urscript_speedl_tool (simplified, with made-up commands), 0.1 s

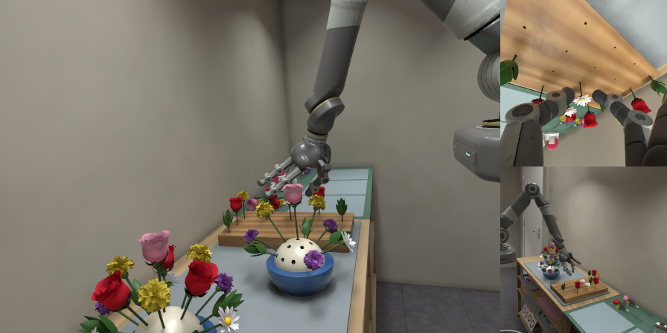R 137 258 1040, -22 90 37, -96 -13 -25, 26, tips 0 -26 176, 30 123 159, 0 23 178, -30 124 157. Base. Camera 426, -1 16 99, 100 9 0

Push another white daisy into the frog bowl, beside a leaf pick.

speedl(in_tool([-0.026, -0.004, 0.022, -0.08, -0.12, -0.08]), a=5)
rq_move(212)
set_thumb([0.000, 0.000, 0.000])
set_index([0.000, 0.000, 0.000])
set_middle([0.000, 0.000, 0.000])
set_ring([0.000, 0.000, 0.000])
set_base([0.000, 0.000, 0.00])
